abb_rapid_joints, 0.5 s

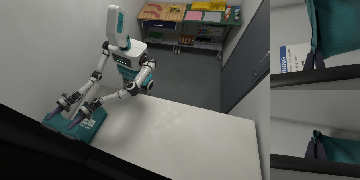R joints 57 -3 -15 53 143 29 -45, 858 -186 332, 99 -13 -3, -3 -1 -100, 7. L joints 93 8 -111 62 -2 -46 23, 811 24 333, 99 -13 -3, -3 -1 -100, 7. Torso joints 395. Base. Camera 775 683 1218, -43 -40 -81, -56 82 -11
T_ROB_R: MoveAbsJ [56.6,-3.0,-14.5,52.6,142.5,29.2,-45.4], vmax, fine, tool0;
T_ROB_R: g_MoveTo 7.3;
T_ROB_L: MoveAbsJ [92.7,8.5,-111.4,62.0,-2.0,-45.6,22.9], vmax, fine, tool0;
T_ROB_L: g_MoveTo 6.9;
Set_torso [394.7];
Set_base [0.0,0.0,0.0];

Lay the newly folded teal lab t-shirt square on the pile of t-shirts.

T_ROB_R: MoveAbsJ [55.0,-2.6,-14.6,53.8,142.7,28.4,-45.3], vmax, fine, tool0;
T_ROB_R: g_MoveTo 4.4;
T_ROB_L: MoveAbsJ [91.3,8.1,-111.3,62.3,-3.3,-47.2,23.5], vmax, fine, tool0;
T_ROB_L: g_MoveTo 4.0;
Set_base [-0.2,0.0,0.0];
